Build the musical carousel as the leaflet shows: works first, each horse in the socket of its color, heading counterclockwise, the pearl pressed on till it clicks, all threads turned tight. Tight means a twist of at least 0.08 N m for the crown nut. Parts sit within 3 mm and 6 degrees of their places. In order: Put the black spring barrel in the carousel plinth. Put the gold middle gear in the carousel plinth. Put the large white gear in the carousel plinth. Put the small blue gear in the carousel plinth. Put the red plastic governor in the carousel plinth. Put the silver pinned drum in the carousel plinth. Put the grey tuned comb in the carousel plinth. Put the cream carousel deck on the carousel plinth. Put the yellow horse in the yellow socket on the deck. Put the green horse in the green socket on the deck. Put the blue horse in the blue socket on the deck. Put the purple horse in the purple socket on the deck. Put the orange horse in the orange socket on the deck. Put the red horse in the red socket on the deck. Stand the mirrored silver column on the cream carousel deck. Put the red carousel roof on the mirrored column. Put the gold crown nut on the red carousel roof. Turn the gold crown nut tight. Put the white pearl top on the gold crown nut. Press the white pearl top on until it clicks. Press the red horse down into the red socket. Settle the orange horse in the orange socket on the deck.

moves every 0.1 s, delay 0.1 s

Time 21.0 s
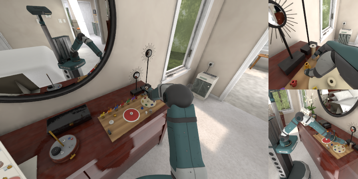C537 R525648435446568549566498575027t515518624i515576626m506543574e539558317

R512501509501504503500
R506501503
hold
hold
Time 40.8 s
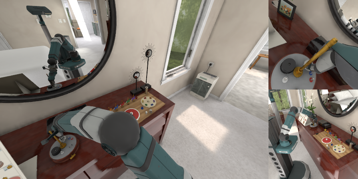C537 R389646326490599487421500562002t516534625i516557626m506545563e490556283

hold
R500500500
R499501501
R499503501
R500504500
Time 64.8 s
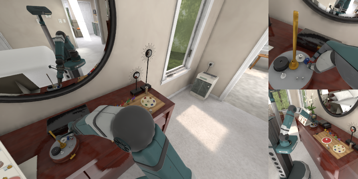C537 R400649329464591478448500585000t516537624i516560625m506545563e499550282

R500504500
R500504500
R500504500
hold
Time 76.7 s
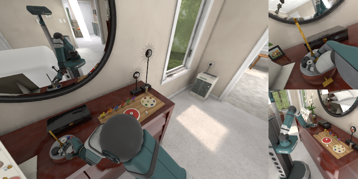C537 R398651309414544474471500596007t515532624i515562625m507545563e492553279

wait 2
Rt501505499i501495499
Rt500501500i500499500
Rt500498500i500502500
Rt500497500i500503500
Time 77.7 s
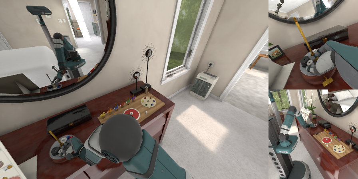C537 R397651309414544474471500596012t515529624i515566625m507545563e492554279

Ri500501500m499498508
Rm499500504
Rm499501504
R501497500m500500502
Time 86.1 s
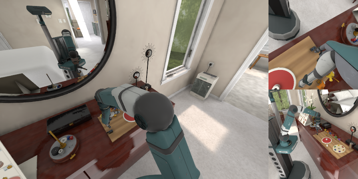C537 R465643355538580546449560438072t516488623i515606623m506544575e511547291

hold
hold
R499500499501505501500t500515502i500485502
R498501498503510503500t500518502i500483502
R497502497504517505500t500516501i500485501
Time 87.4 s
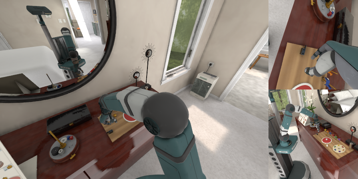C537 R462646350544587521411544505019t515523625i516571626m506544574e516542285

R498502495501527515500t500503499i500493499m500500499
R498502495500527515500t500500499i500499500m501500500
R499503495499527516500t500501500m501500500
R499503495498526516500i499502500m500500501
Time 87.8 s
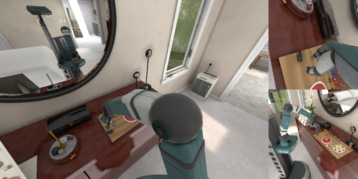C537 R460648348530595506413524543015t516525624i516567625m506544574e520540281

R499503495498525517500
R499503495498524517500
R500503495497521516500
R500503497497516512500
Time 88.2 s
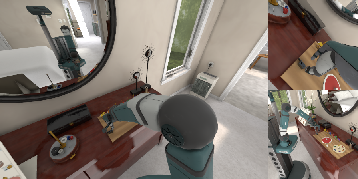C537 R459649345505600496432506573016t515525624i515568625m506543575e524538278

R500502498498510508500
hold
R500500500500501501500
R500500500
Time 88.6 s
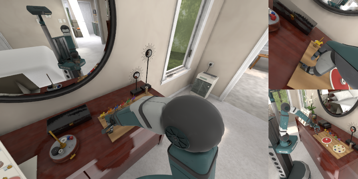C537 R458650344491599494445500583016t515525624i515568625m506543575e525538277

hold
R501501500
R501506499
R501512498
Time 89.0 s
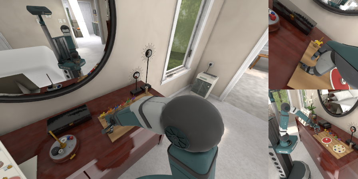C537 R458650344491599494445500584016t515525624i515568625m506543575e524538277

R500516499
R501517499
R501515499
R500512500
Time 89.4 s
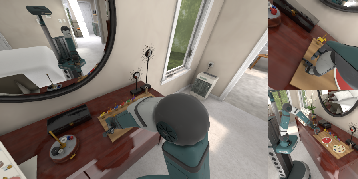C537 R459657343491599494445500584016t515525624i515568625m506543575e522539280

R500507500
R500502500
hold
hold
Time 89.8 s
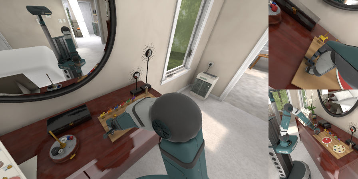C537 R458660343491599494445500584016t515525624i515568625m506543575e520540282

Rt499505500i500495500
hold
Rt500505500i500495500
Rt500505500i500495500
Rt500504500i500495500
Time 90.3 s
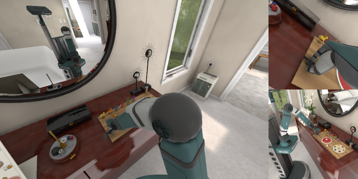C537 R458660343491599494445500584010t515529624i515564625m506543575e520540282

Rt500504500i501495500
Rt500505500i501494500
Rt500503500i500499500
Rt500504499i500496499m500500499
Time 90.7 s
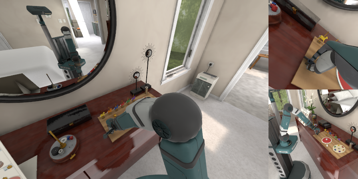C537 R458660343491599494445500584004t515533625i516560626m506543575e520540282

Rt501507497i501492497m500500497
Rt501510496i502489496
Rm500500497
Rt501511497i502489497m500500497
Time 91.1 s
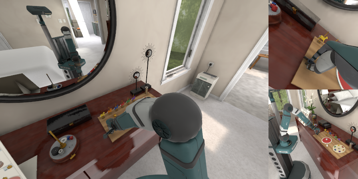C537 R458660343491599494445500584002t515534624i516558625m506544573e520540282

Rm500500497
Rm500500497
R499498500
R497491499500499500500i501489496m500500497
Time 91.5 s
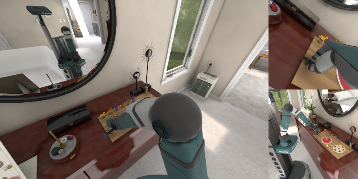C537 R458660343491599494445500584002t515534624i516558626m506544569e520540282

R491483496500498500500
R473481487500493500500
R454484478500489500500m500500497
R444486473500487500500
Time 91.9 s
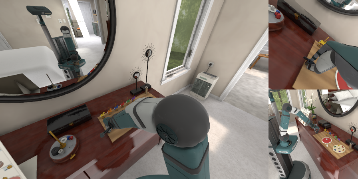C537 R455655342491599493443500582002t515534624i516558626m506544567e520539279

R440486470500487500500
R438486469500487501500m500501498
R438487469500488501500
R440488469500489501500
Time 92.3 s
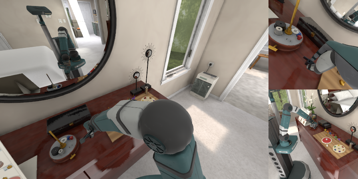C537 R428648330493599492426500568002t515534624i516558626m507544564e513541278

R446492471500491501500
R463502480500494501500
R480511489500497501500
R492509494
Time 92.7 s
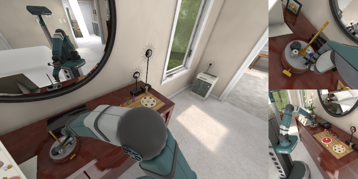C537 R407645319494599491418500557003t515534624i516558626m507545563e502546277

hold
hold
R500500500500500500500
hold
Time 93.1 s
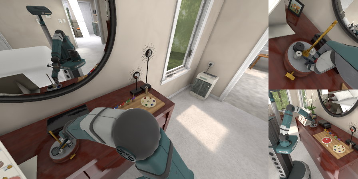C537 R404648318493599491417500556003t515534624i516558626m507545563e500547278

R499500499
R498501498500499500500
R499503498
R500504499
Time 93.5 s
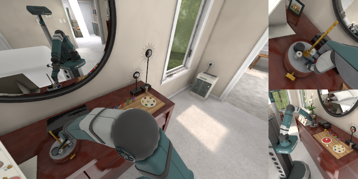C537 R404648318494599491417500556003t515534624i516558626m507545563e500548278

R500504500
R500504500
R500504500
R501504500
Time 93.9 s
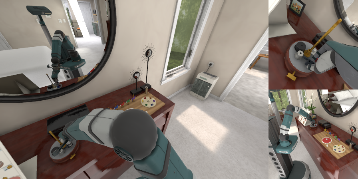C537 R404650317494599491417500555003t515534624i516558626m507545563e499548278

R501505500
R500504500
R500502500
hold
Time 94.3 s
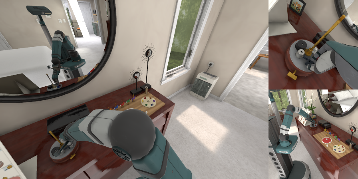C537 R404652317494599491417500555003t515534624i516558626m507545563e498549278

hold
Rt501506498i501495498
Rt499500500i500499500
Rt500498500i500502500
Rt500496500i499504500
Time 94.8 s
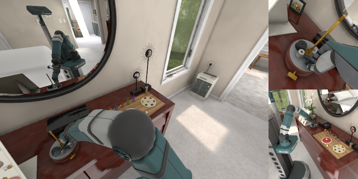C537 R404652317494599491417500555004t515533624i516558626m507545563e498549278

hold
hold
Rt501500500i500502500m500501503
Rt500501500m500498507
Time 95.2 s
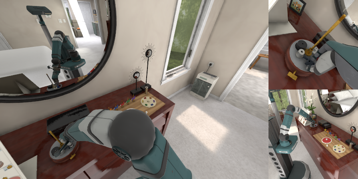C537 R404652317494599491417500555009t515530624i515562626m507545563e498549278

Rm500499505
Rm500499507
Rm500500505
Rm500500505
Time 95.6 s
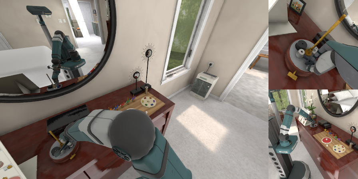C537 R404652317494599491417500555008t515530624i515563626m507544568e498549278

hold
R500495500t500491500i500509500
R500487500
R508483506500502500500
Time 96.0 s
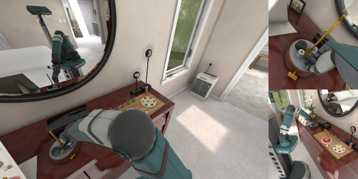C537 R404651317494599491417500555010t515529624i515565626m507544574e498549278

R522484517499506501500
R535488528498511501500
R545495536498513501500
R550501540499515502500
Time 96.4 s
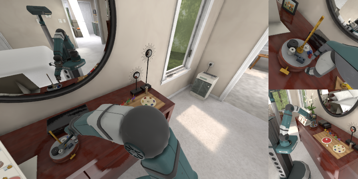C537 R410645322492599490421500561021t515522624i515572626m507544574e506545278

R552502541499516502500
R552502542499516501500
R552503542499516501500
R553503543499517502500
